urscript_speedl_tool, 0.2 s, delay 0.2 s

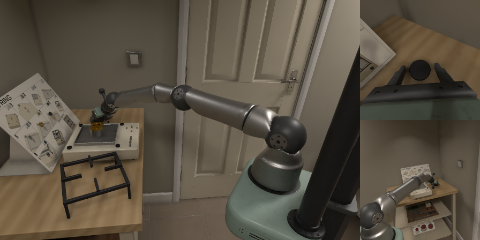R -409 560 1106, -55 67 50, 67 0 74, 76. Base. Camera 582, 2 45 89, 100 -4 0

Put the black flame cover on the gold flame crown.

speedl(in_tool([-0.001, -0.003, 0.000, 0.00, 0.00, 0.00]), a=5)
rq_move(170)
set_base([0.000, 0.000, 0.00])
